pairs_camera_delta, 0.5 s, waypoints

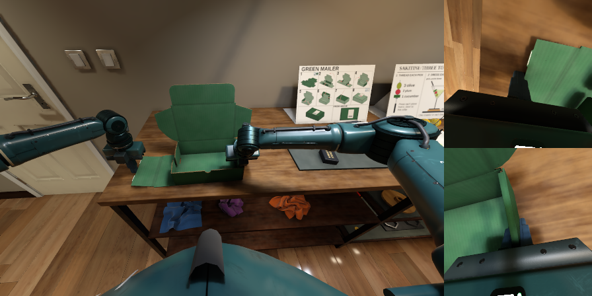R 64 48 604, -5 34 94, 100 -6 7, 9. L -339 82 571, -7 76 65, 99 -2 13, 0. Base. Camera 456, 0 -75 -66

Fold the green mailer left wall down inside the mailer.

R: position x=+2 y=+6 z=+11 rotation rx=+2.1 ry=+0.2 rz=+0.2 grip=-3 | L: position x=+24 y=-14 z=-8 rotation rx=+1.6 ry=+9.0 rz=-10.5 | base forward=+0 left=+0 turn_left=+0.0
